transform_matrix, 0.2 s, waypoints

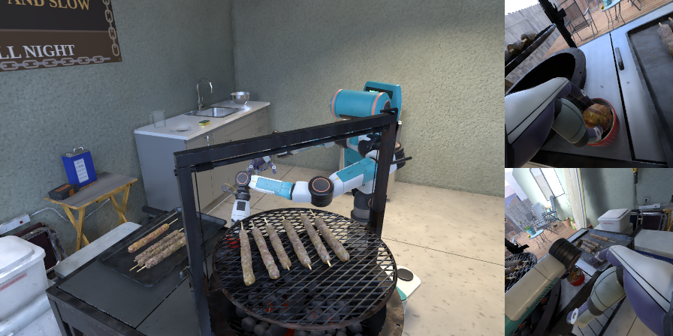R 541 -40 233, 15 81 -56, 96 -26 -12, 93, tips 15 -10 122, 24 103 119, 6 105 123, -8 32 78, -18 33 71. L 716 112 55, 15 -5 -99, -33 -94 0, 35, tips 15 -18 122, 23 -69 123, 7 -67 123, -9 -31 76, -18 -32 69. Camera 936 1171 781, -26 -89 -38, -95 29 -4
right matrix: 0.248 0.957 0.153 0.541 0.516 -0.264 0.815 -0.040 0.820 -0.123 -0.559 0.233; gripper: 0.093; thumb: 0.015 -0.010 0.122; index: 0.024 0.103 0.119; middle: 0.006 0.105 0.123; ring: -0.008 0.032 0.078; little: -0.018 0.033 0.071
left matrix: 0.932 -0.331 0.146 0.716 -0.327 -0.944 -0.049 0.112 0.154 -0.002 -0.988 0.055; gripper: 0.035; thumb: 0.015 -0.018 0.122; index: 0.023 -0.069 0.123; middle: 0.007 -0.067 0.123; ring: -0.009 -0.031 0.076; little: -0.018 -0.032 0.069

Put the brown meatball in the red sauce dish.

right matrix: 0.247 0.957 0.153 0.541 0.517 -0.264 0.815 -0.040 0.820 -0.122 -0.559 0.233; middle: 0.005 0.105 0.123; ring: -0.008 0.031 0.079; little: -0.018 0.032 0.071
left matrix: 0.932 -0.331 0.147 0.715 -0.328 -0.943 -0.049 0.111 0.155 -0.002 -0.988 0.055; gripper: 0.047; thumb: 0.015 -0.015 0.122; index: 0.023 -0.079 0.123; middle: 0.007 -0.079 0.123; ring: -0.009 -0.031 0.077; little: -0.017 -0.033 0.070
